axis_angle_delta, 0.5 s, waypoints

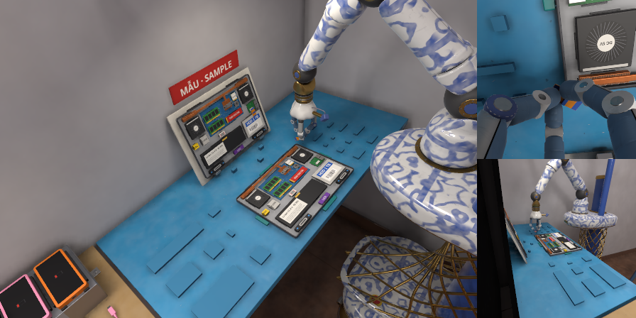R 495 28 56, 0 0 -100, 61 79 0, 5, tips 0 -4 145, 13 5 147, -13 4 147. Base. Camera 4 794 775, 56 -49 -67, -74 -67 -12

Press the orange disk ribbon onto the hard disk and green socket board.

position: -7.3 3.3 -0.5; rotation: 0.00 0.01 -1.00 29.3; gripper: 0.0; thumb: 0.0 0.0 -0.1; index: -0.8 -0.2 -0.3; middle: 0.8 -0.1 -0.4
base: 0.0 0.0 0.0
